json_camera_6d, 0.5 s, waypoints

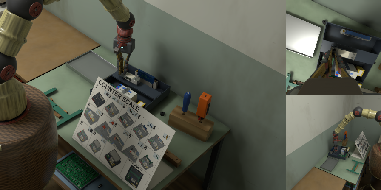R -97 -120 2026, -7 76 65, 94 27 -20, 9. Base. Camera 1367, 8 -75 -66
{"arm": {"position": [-0.097, -0.120, 2.026], "rotation": [0.327, -0.599, 0.731, 0.942, 0.267, -0.204], "gripper": 0.009}, "base": [0.000, 0.000, 0.000]}

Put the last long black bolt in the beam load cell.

{"arm": {"position": [-0.096, -0.120, 2.027], "rotation": [0.329, -0.598, 0.731, 0.942, 0.268, -0.204], "gripper": 0.019}, "base": [0.000, 0.000, 0.000]}
